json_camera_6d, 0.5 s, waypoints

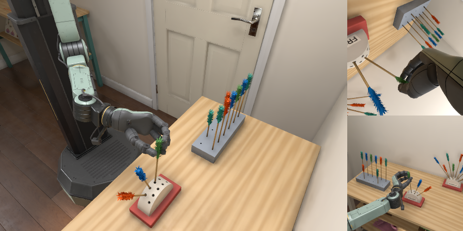R -46 96 663, 56 57 -60, 81 -22 54, 12, tips 20 41 149, 27 72 150, 5 72 150, -16 71 146. Base. Camera 1492, 1 -74 -68
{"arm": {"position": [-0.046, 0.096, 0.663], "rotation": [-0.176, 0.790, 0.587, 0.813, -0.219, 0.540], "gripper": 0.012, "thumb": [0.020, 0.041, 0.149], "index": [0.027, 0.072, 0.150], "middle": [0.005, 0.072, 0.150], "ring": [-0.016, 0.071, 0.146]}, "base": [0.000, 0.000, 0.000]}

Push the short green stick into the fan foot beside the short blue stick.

{"arm": {"position": [-0.048, 0.103, 0.668], "rotation": [-0.176, 0.790, 0.587, 0.813, -0.220, 0.540], "gripper": 0.000, "thumb": [0.020, 0.044, 0.148], "index": [0.027, 0.070, 0.150], "middle": [0.005, 0.071, 0.149], "ring": [-0.016, 0.070, 0.146]}, "base": [0.000, 0.000, 0.000]}
